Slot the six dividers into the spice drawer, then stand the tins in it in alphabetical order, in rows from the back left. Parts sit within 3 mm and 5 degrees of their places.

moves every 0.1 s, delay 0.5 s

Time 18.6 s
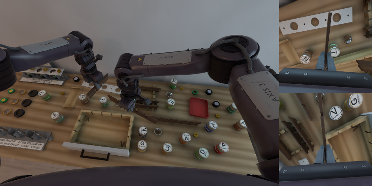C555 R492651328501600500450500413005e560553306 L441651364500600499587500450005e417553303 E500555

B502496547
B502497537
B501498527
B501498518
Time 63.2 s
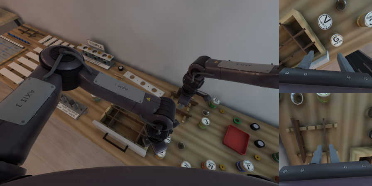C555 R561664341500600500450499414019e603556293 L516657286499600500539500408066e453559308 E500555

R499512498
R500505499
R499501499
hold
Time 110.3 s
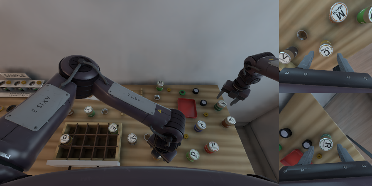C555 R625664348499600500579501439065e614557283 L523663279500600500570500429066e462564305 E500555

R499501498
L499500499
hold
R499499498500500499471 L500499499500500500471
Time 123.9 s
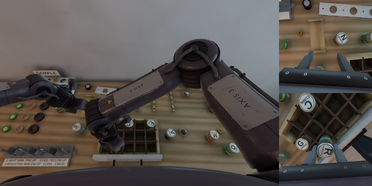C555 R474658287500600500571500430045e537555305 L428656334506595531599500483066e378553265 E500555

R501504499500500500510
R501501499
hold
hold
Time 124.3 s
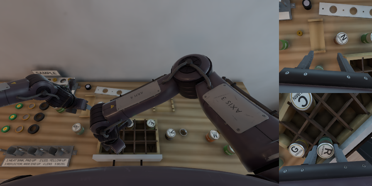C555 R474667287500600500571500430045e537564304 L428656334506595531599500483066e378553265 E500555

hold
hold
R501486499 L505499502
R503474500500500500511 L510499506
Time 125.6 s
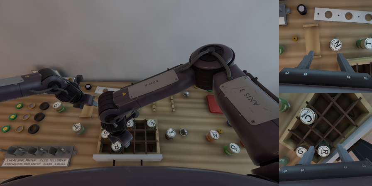C555 R482657292500600500572500431064e550557308 L435656340506595531599500483066e384554275 E500555

R547499527500496500500 L523499518
R547500526501496500500 L523498519
R547500526501496500500 L523498519
R546499526500496500500 L523498519
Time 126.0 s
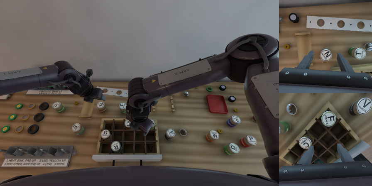C555 R502656304500600500577500436066e569551308 L444656348506595531599500483066e391555284 E500555

R546499526500496499500e520493489 L523499518
R545500526500496499500e517492490 L522500518
R545499527500496500500e516495490 L521499518
R546499526501496500500e515502490 L519498516
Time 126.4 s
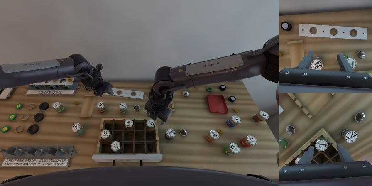C555 R522656316499600500581500441066e587547303 L454655357506595531599500483066e401556293 E500555

R546499526501496500500e515506490 L518498514
R545499526500496500500 L515499511
R544499525500496500500e504506497 L512499509
R540499523501496499500e503509498 L508499507
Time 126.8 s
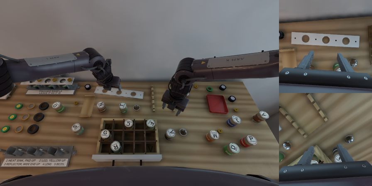C555 R545656329500600500585500447066e598544297 L465655367505595530599500483066e411558300 E500555

R535499520500496499500 L506499505
R527499516500497500500 L503499502
R518499511
R509499504
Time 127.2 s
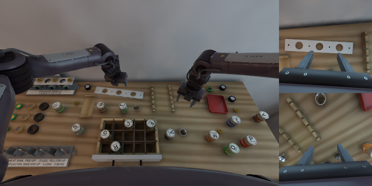C555 R566656342499600500588500453066e604545292 L473655374505595531599500483066e421559304 E500555

Re499505503
hold
hold
hold
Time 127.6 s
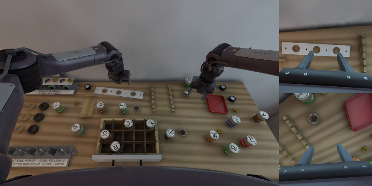C555 R582656351499600500591500458066e605547291 L477655377505595531599500483066e425559305 E500555

R499499499
L498500499
R497498499 L497500498
L497499498
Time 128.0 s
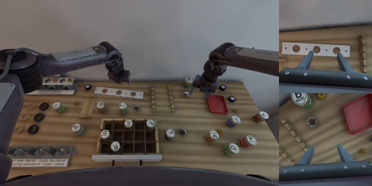C555 R585656353499600500591501458066e606548291 L477655377505595531599500483066e425559305 E500555

hold
R499499498
hold
B501498498
B505490489
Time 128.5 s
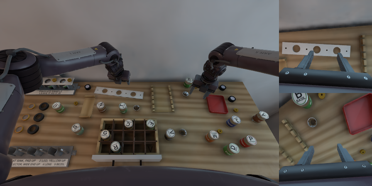C555 R584656353499600500591500458066e606548291 L476656377505595531599500483066e425559305 E500555

B510478477
B514466465
B517456456
B520450449
B521447445
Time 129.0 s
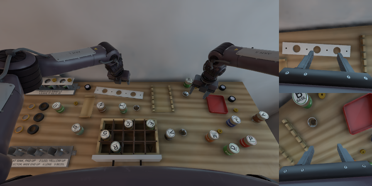C555 R584656353500600500591500458066e606548291 L476655377506595531599500483066e425559305 E500555

B521447446
B520450449
B517457456
B513466464
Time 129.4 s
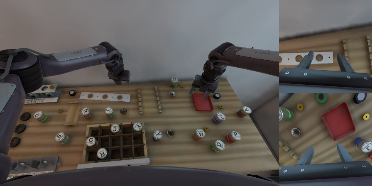C555 R586656353500600500591500458066e608548292 L478656377506595531598499483066e428560305 E500555

B510477475
B505489487
hold
L495500498
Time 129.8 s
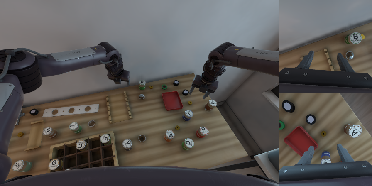C556 R584656352499600500591501458066e605548290 L476655376505595531599500483066e424559304 E500555

hold
hold
R505502500500500500500
hold
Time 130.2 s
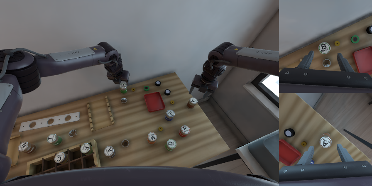C556 R582657352499600500591501458066e603548290 L474655376505595531599500483066e421559304 E500555

hold
hold
hold
R497498498 L497499498
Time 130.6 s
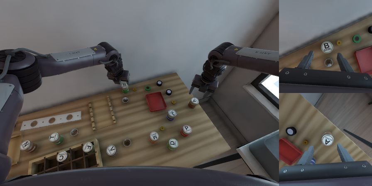C555 R584656353500600500591500458066e607548292 L477656377506595531599500483066e426560305 E500555

R489499495 L489499494
R478499491 L478500490
R468499487 L469500488
R464498486 L465499487
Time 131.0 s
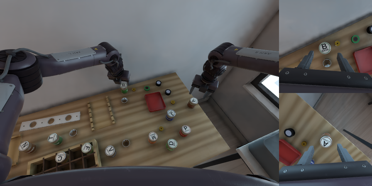C555 R584656353500600500591500458066e605548291 L476656377505595531599500483066e425560305 E500555

R470499488 L469499488
R479499491 L479499491
R490500495 L490499495
Le503498502
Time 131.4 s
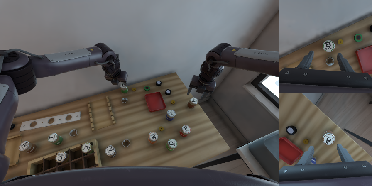C555 R579656351500600500591500458066e605548291 L471656375505595531599500483066e419559303 E500555

R501499499
R500499499
hold
hold
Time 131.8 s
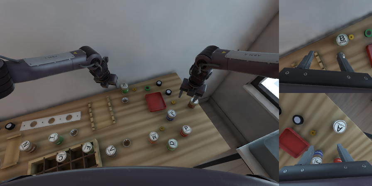C555 R567656346500600500591500458066e604549293 L459656370506595531599500483066e410558298 E500555

hold
R501499498
hold
R500499499
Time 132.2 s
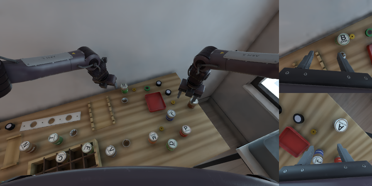C555 R566656346500600500591500458066e603549293 L458656370505595531599500483066e408558298 E500555

hold
L500499499
B502496500
B505484500
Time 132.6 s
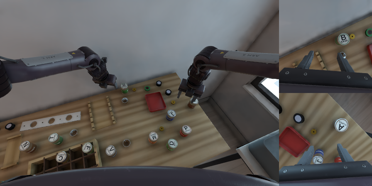C555 R566656346500600500591500458066e604549293 L458656370505595531599500483066e409558298 E500555

B510470500
B513462500
R508502500 B513463499
B510473499
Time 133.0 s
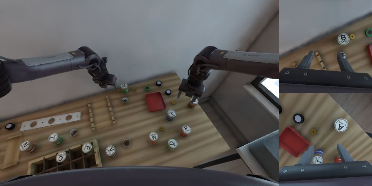C555 R566656346500600500591500458066e603549293 L458656370506595531599500483066e409558298 E500555

B504488500
hold
hold
hold
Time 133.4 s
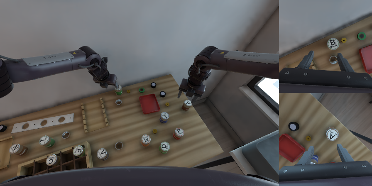C555 R567656347500600500591500458066e602549293 L459656371506595531598500483066e408558298 E500555

hold
hold
hold
hold
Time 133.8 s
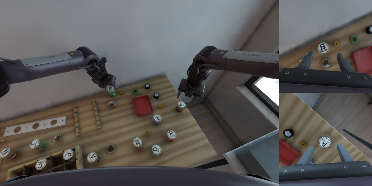C555 R564656345500600500591500458066e602549293 L457656369505595531599500483066e407558297 E500555

hold
hold
R498503498 L498499503500497500500
R500509499 L501501508500494500500
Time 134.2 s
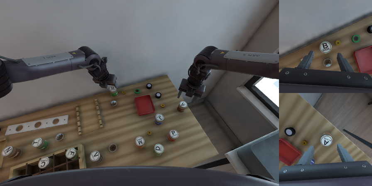C555 R566656346500600500591500458066e604549293 L459656370506595531599500483066e409558299 E500555

R501512499 L502507511500492500500
R501512499 L500513511500492500500
R500510498 L500515506500495500500
R499507498 L499513501
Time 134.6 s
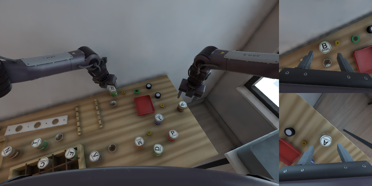C555 R566656346500600500591500458066e604549293 L458656370505595531599500484066e409558298 E500555

R499504498 L498507498501499500500
L499501498
L500500498500500500500
hold
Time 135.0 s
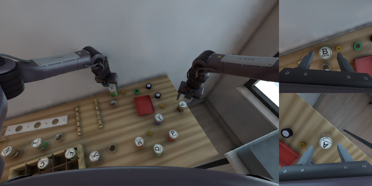C555 R566662346500600500591500458066e602551294 L458660375502595531600500495066e414561300 E500555

L500499499
hold
R500499498 L500499499
R501499498 L500499499
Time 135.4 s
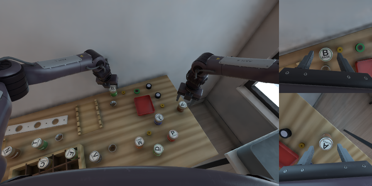C555 R566663346500600500591500458066e602553294 L458663376501595532600500496066e415563301 E500555

R501499499
hold
L500499499
hold
R499503499 L500503498
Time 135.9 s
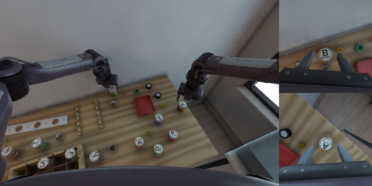C555 R566664346500600500591500458066e602553294 L458663376501595531600500496066e416563301 E500555

R500510499 L500510498
R500516498 L500517498
R500519498 L500520499
R500516499 L499517499
R500510499 L499510498
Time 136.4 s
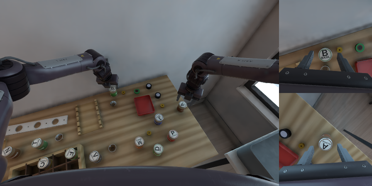C555 R566664346500600500591500458066e602553294 L459663376501595531600500496066e416563301 E500555

R499504499 L499504498
hold
hold
R500499499500500500471 L500499499500500500471
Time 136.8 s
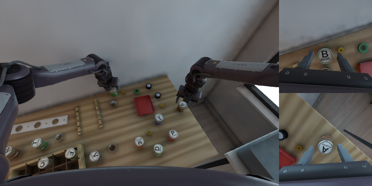C555 R566670346500600500591500458066e600556295 L459670376501595531600500496066e418567301 E500555

hold
hold
L500499498
hold
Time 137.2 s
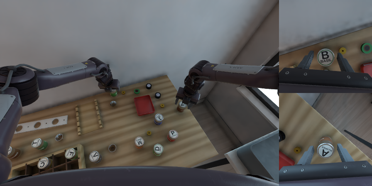C555 R566673346500600500591500458066e599558295 L459673376501595531600500496066e419569301 E500555

hold
hold
L499499499500500500490
hold
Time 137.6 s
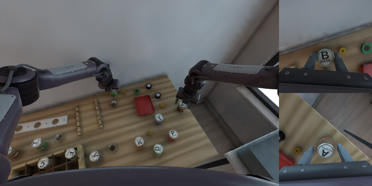C555 R566673346500600500591500458062e599558295 L459673376501595531600500496045e419569301 E500555

R500499498500500500490 L500499498
hold
hold
hold
R499499499
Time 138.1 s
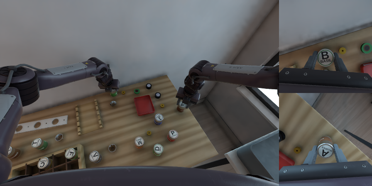C555 R566673346500600500591500458045e599558295 L459673376501595531600500496045e419569301 E500555

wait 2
R500499499
hold
R500492499 L499496499e505497503
R500480499 L499490499
R500466499 L500482499
R499454498 L499476498
R495450496e506474496 L499471498
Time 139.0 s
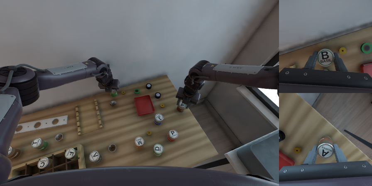C555 R566673346500600500591500458044e599558295 L459673376501595531600500496044e419569301 E500555

R487453493500501500500 L500469498
R475464488 L499468499
R461479482499502500500 L499467499e497483501
R453490479499503500500 L495470495500502500500e493483499
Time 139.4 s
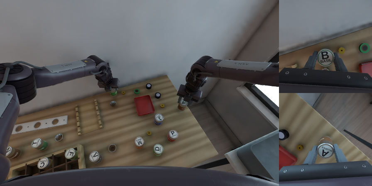C555 R566665346500600500591500458044e602554294 L459669375501595531600500496045e418566301 E500555

R450496478500503500500 L489475489500505500500
R450499477500502500500 L482482484500508500500
R450499477500502500500 L480487481500511500500
R450499478500502500500e468504517 L479493479500511500500
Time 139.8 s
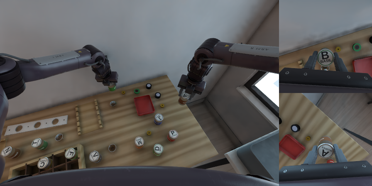C555 R560645343499600500590501457044e605544292 L459656376501595531600500496045e414560301 E500555

R451499478500503500500e465502516 L479497479500511500500
R451499478e461498515 L479498480500511500500e479496482
R451499478500502500500e457496514 L479498479499511500500
R452499478500503501500e457499510 L479498480500511500500
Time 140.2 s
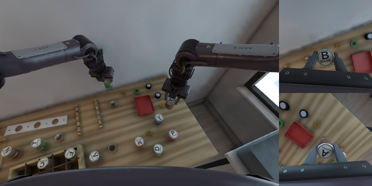C555 R539643334500600500589500453044e597545297 L454645372504595531599500488045e406553297 E500555

R452500477500503501500e458505508 L480500479500511500500
R452499478500503500500e453501505 L481499480500511500500
R452499479e451493502 L483498483500510500500
R456500478500502500500e456499499 L485501483499508500500
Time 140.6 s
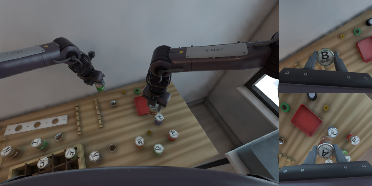C555 R517643325500600500587500450044e582545305 L445643363509595530596500471045e394550288 E500555

R460498481500503501500 L488497487500507500500
R467500484 L491499488500506500500
R476499488500501501500 L493499491500505500500
R486498492 L496499494
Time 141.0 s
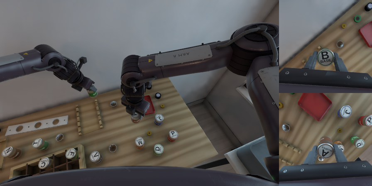C555 R495643315500600500584500446044e562545308 L436643355514595528589500455045e386549278 E500555

R495499496
hold
hold
hold
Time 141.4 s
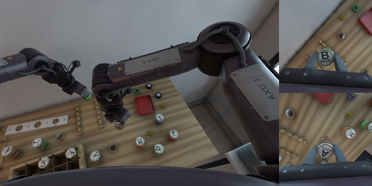C555 R477643308500600500583500444044e546546308 L430643349517595526584500445045e382549272 E500555

R501499499
hold
R502499499 L502499498
L502499498
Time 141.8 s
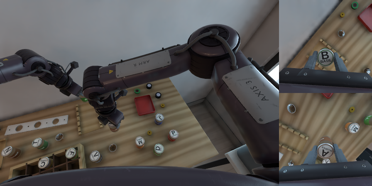C555 R473643306499600500582500443044e542546307 L429643348518595525582499443045e381549270 E500555

hold
hold
hold
B500501500
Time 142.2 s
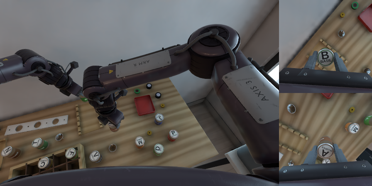C555 R473643306499600500582500443044e542546307 L429643348518595525582500443045e381549270 E500555

B498506501
B495513503
B493521505
B491527507
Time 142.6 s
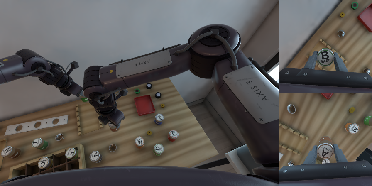C555 R473643306499600500582500443044e542546307 L429643347518595525582500443045e381549270 E500555

B489533509
R499500499500500499500 B487538510
B486542511
B484546512
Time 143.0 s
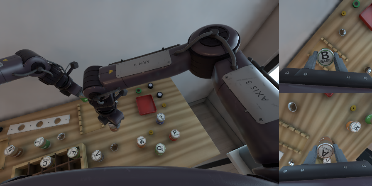C555 R472643305499600499582501443044e541546306 L428643347518595525583500444045e380549270 E500555

B483550513
B482552513
B482553514
B481554514
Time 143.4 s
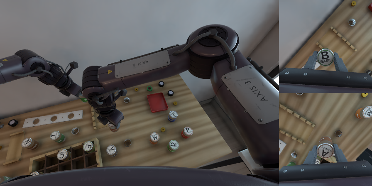C555 R472643306500600499582500443044e544546307 L428643347518595525583499444045e383549271 E500555

B481555514
B482554514
B483551514
B484548513
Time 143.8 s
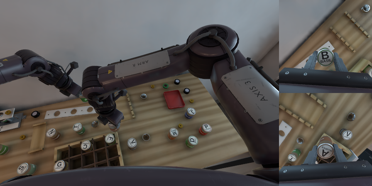C555 R473643306500600499582500443044e545546307 L429643347518595525582499443045e384549271 E500555

B485544511
B486540510
B488535509
B490530508
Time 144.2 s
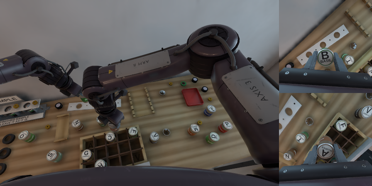C555 R473643306500600500582500443044e545546307 L429643348518595525582499443045e384549272 E500555

B492524506
B494518505
B496511503
hold
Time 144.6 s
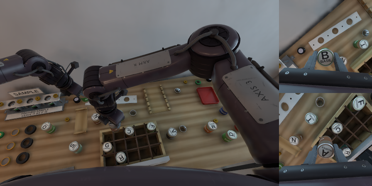C555 R473643306500600499582500443044e545546307 L429643348518595525582499443045e384549271 E500555

hold
hold
R501499499
hold
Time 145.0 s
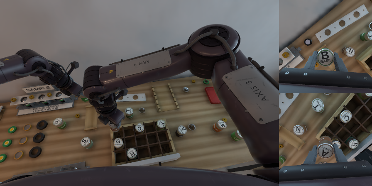C555 R474643306500600500582500443044e543546307 L430643348518595526582499443045e382549271 E500555

hold
R502501497
R506503496 L503498499
R507507497
